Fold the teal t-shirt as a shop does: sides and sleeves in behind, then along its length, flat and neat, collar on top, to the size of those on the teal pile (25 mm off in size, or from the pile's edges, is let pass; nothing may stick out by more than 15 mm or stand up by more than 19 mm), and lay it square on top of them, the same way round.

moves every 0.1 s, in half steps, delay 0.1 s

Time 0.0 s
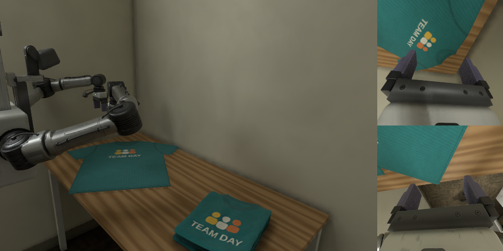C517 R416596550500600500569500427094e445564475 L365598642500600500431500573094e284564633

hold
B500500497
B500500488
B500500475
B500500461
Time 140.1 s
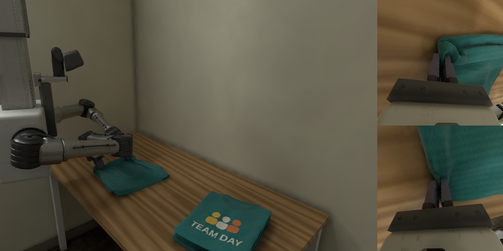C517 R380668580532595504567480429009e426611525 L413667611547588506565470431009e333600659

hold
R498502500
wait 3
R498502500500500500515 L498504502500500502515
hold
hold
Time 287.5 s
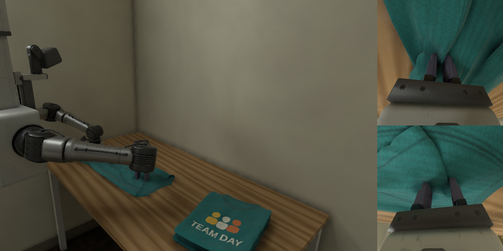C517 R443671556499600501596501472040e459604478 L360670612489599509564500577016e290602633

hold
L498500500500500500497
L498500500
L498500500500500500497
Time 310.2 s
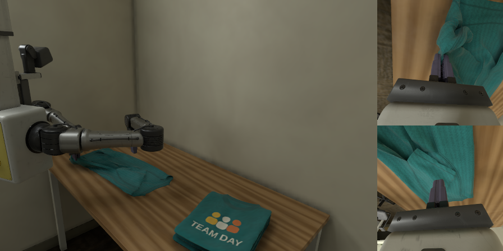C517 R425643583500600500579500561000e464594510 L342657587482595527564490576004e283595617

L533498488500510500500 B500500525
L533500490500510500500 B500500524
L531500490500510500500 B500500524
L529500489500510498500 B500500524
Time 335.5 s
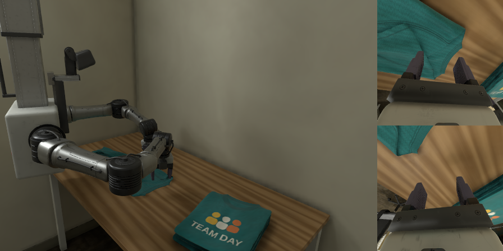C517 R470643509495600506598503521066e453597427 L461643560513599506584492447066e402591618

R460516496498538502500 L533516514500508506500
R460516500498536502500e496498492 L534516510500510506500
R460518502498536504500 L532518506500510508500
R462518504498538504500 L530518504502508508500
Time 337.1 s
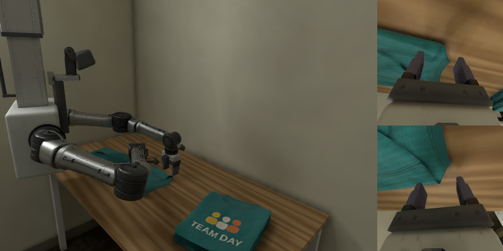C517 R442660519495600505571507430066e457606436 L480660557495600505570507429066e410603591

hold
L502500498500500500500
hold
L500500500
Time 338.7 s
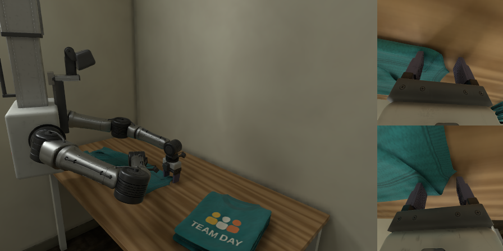C517 R442671519495600505570508429066e457611437 L481671557495600505570507429066e410609586

R500510500 L500512500
R500506500 L500506500
R500504500500500498494 L500506500500500500494
R498504502 L498504502
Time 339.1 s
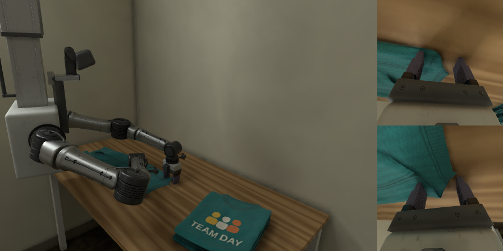C517 R442672519495600505570507429066e457611437 L481672557495600505570507429066e410610586

R496504504500500500500 L496504504
R494504506502500502500 L494504506502500502500
R492504508 L492504508502500502494
R490504509502500502494 L491504510502500502500
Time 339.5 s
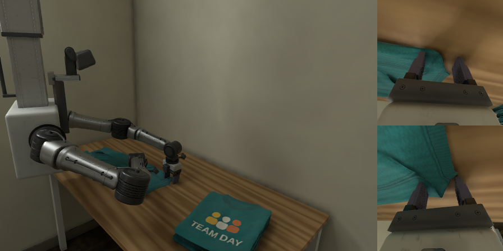C517 R442672520495600505570507429056e457612438 L481672557495600505570508429054e410610587

R490504509 L491504510502500502494e502494504
R491504510504500502494 L490504509
R490504509504500504500 L490504509504500504494
R490504509504500504494 L489504511
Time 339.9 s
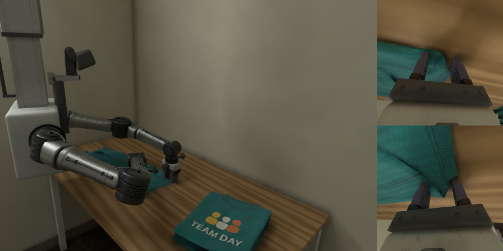C517 R441672521493600506570509429049e457612439 L480672558494600507570509429043e410609588

R490504509504500504500 L491504510504500504494
R490504509504500504494 L489506511504498504500
R488504509506500504500 L490504509504500504494
R488504509506500504494 L487506511506500504500
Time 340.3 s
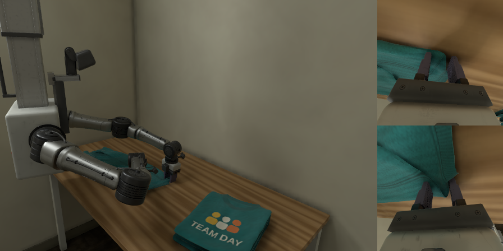C517 R440672522491599509569512429034e457612439 L479672559492599509569512429033e410609588

R487504511506500506500 L487504511506500506494
R489504511504500504494 L487504511
R490504509504500502500 L487504511504500504494
R490502509502500502494 L489504511
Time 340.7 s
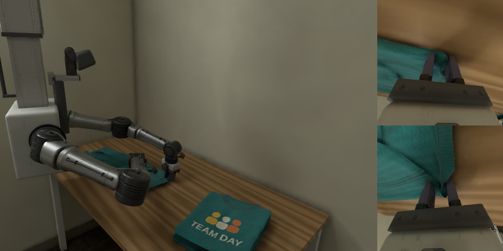C517 R438672523489599511569515429023e457613439 L478672561489599511569516429021e410609588

R490502507 L491504510502500500494
R492502506500500500494 L492504508500500500500
R494502504 L494502506500500500494
R496502502500500500494
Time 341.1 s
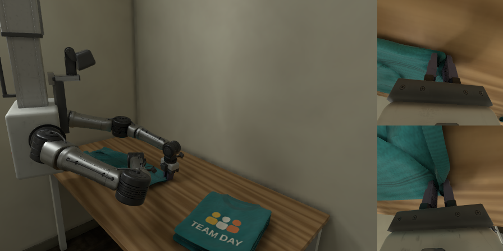C517 R437672525489599511569516429013e457613440 L477672562489599511569516429011e409609591

L496504502500500500497
R498504500500500500497
L498504500500500500497
R498504500500500500497 L498504500
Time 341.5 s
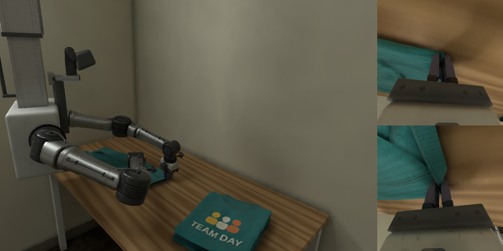C517 R437671525489599512569516429006e457613440 L477671562489599512569516430006e409608591

hold
R498506496498500500497
L496506498500500500497
L496506500500500500504
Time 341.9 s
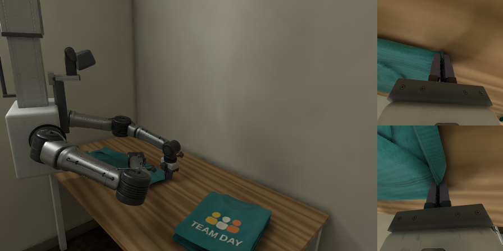C517 R437671525489599512569516429004e457613440 L477671562489599512569516430004e409608591

L496508498498500500504
hold
R498504496500500500504 L496504498
R496500496 L496500498500500502500
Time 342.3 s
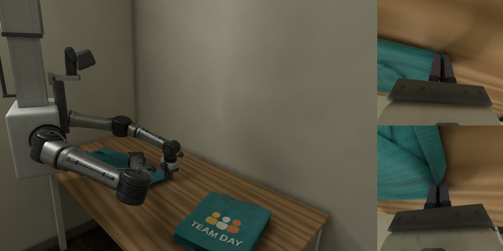C517 R437671525489599512569517430004e457613440 L477671563489599512569516430005e409608592

R496490498 L496492498
R496480498500500502500 L496482498502500502500
R494468502502500502500 L496468502
R494456504504500504500 L496456502502500502500
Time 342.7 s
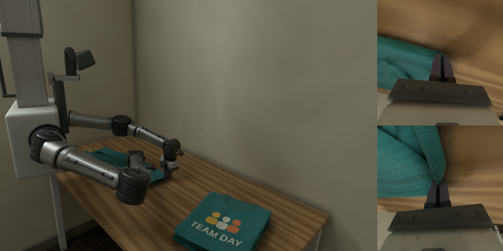C517 R436667525488598513569518430004e457612439 L476667562488598512569518430004e409606592

R494444508 L494444508504500504500
R491436510502500504500e508466506 L491436512e503456520
R485432515502500502500 L487432515504502502500
R481434519504502502500 L483432521504502502500
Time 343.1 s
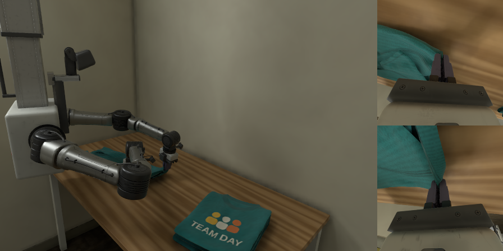C517 R434652528486598515568521430004e459606441 L473653565486598515568521430004e409598597

R477434523 L479434523502500504500
R477436525502500504500 L477434525502500504500
R475436527502500504500 L474436529
R472438529502502502500 L472438531502502502500
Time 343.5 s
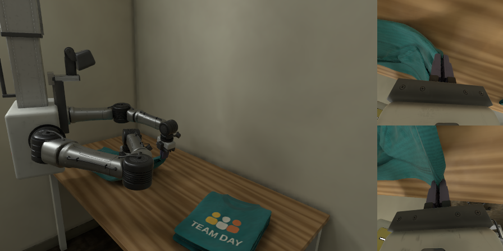C517 R429640532484597516568523430004e461600447 L469641570485597517568523430004e407590606

R468440530502502502500 L470438533e482456543
R468440532 L470440533
R468440534500500500500 L468442534
R466442536498500498500e509454563 L468442534498500500500
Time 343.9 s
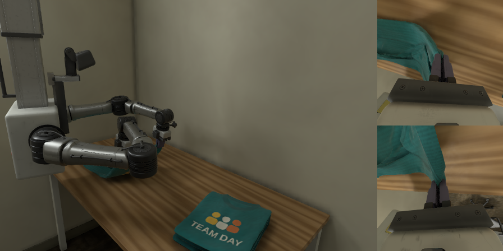C517 R423628539484597517567523429004e464593457 L463628577484597517567523430004e403582615

R466444536496500498500e507450562 L468442536496500498500
R466444536496500496500 L466444536496500496500e465454548
R466446536496500496500 L464448538496500496500e459448548
R462450538496500496500 L464450538494500498500e460458546
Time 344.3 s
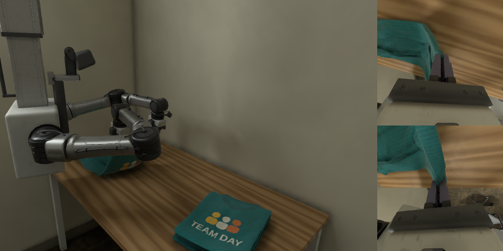C517 R415615547487598514568519429004e465582471 L454615585487598514568519429004e395573626

R462452540496500498500 L462450540494500498500
R462452542496500498500 L462452540496500496500
R460454542496500496500 L460454542496500496500
R458458542496500494500 L460458544494500498500e452476544
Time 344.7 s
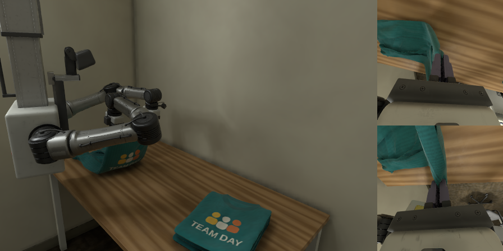C517 R406605556490599511568515428004e462573486 L446605594490599510568514428004e386568636

R458460544498500492500 L460460546492500500500e446464539
R458462546498500492500 L458462546492500500500e444468539
R456464546498500492500 L456462546492500500500e448482539
R456466546498502492500 L456466546492500500500e448492539
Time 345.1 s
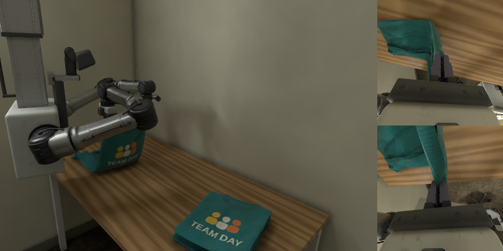C517 R397597566496600509569509428004e455563501 L437597604491599505568510428004e375562644

R458470542500502494500 L460470544492500500500e450496535
R464474538500500494500 L464474538494500500500e456498530
R470480531498500496500 L470480531494498500500e463498524
R477484523498500496500 L477484523
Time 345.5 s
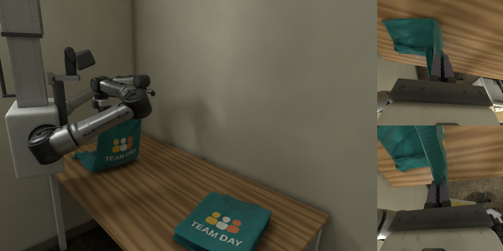C517 R391592573500600509569506428004e448556512 L430592611491600500569506428004e365561651

R483488517 L485488517498500500500
R489492511500500498500 L491492512
R496496506 L496496506498500500500
hold
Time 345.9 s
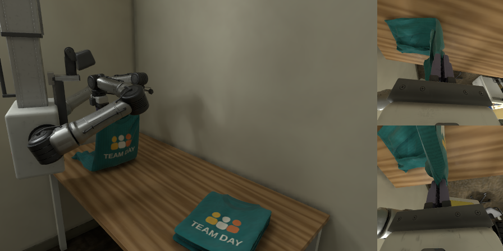C517 R388590575501600508569505428004e445554515 L428590613491600499569505428004e362561653

hold
hold
hold
hold
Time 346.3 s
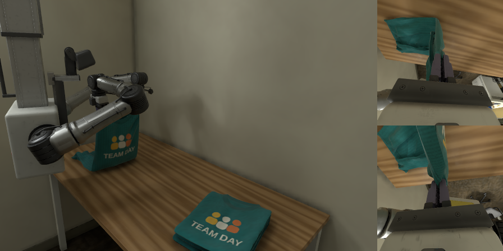C517 R388590576501600508569505428004e445554515 L428590613491600499569505428004e362561653

hold
hold
hold
hold
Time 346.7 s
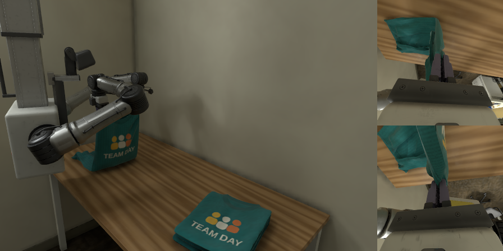C517 R388590576501600508569505428004e445554515 L428590613491600499569505428004e362561653

hold
hold
hold
hold
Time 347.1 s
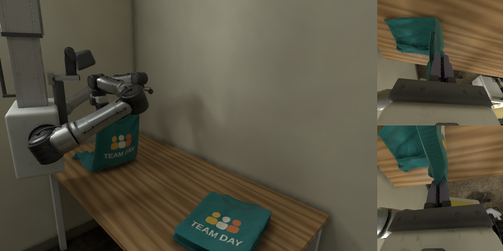C517 R388590576501600508569505428004e445554515 L428590613491600499569505428004e362561653

hold
hold
hold
hold
